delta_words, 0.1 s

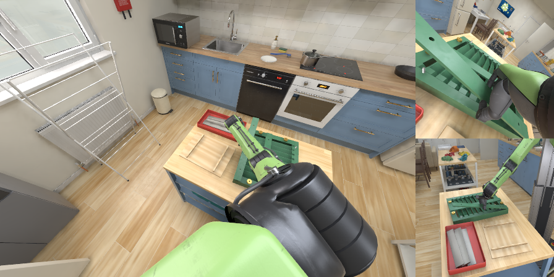R 242 706 480, 6 100 -2, 92 -6 -38, 22, tips 17 21 106, 17 71 107, 6 45 63, -10 43 56. Base. Head -35 52. Camera 802, 0 79 62, 100 0 0

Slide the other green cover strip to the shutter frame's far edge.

R up 7 near 2 tipnear 1 close 15t500505498i501493498m500500500r500499501 E500500
